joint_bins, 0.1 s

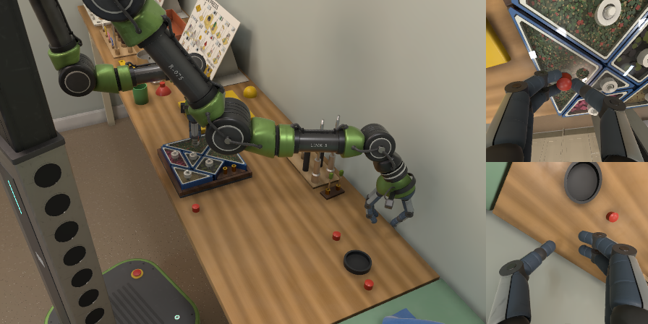R joints 43 26 63 -15 -54 -154, 506 -645 909, -1 3 -100, -45 89 4, 33, tips 0 -26 146, 12 25 147, -12 24 147. L joints -25 2 90 37 -101 82, 395 9 875, 0 5 -100, -62 -78 -4, 11, tips 0 13 145, 12 -16 146, -12 -15 146. Torso joints 758. Base. Camera -346 -1024 1774, 53 57 -62, 73 -68 0

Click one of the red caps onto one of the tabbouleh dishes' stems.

128 128 128 128 128 128 67 128 128 128 128 128 128 128 128 128 128 128 129 128 127 129 26 128 130 128 128 126 128 128 126 128 128 128 128 128
